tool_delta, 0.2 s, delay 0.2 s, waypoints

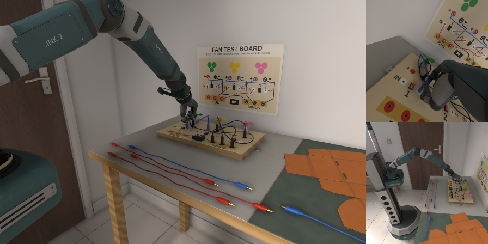R 12 305 932, -10 99 10, 66 -1 75, 0, tips 17 38 106, 19 53 108, 6 43 64. Base. Camera 364, -1 31 95, 100 3 0

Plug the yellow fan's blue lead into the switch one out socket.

R498499522500500500501t504523483i505479483m500501498 B500500500
